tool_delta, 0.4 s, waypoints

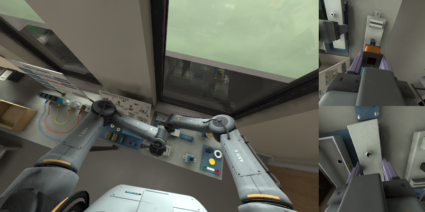R 76 939 133, 0 100 0, -25 0 -97, 58. L -12 812 -4, 0 100 0, -28 0 -96, 49. Base. Head 8 69. Camera 966, 0 93 36, 100 0 0

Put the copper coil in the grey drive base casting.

R500500500500500500490 L512499521500500500490 B500500500
